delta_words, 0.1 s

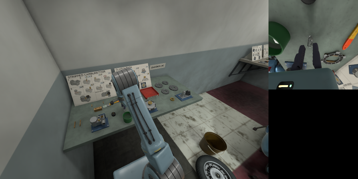R -105 612 568, 0 100 0, -68 0 73, 23. Camera 1468, 0 60 80, 100 0 0

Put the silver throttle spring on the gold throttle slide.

R right 1 down 7 near 1
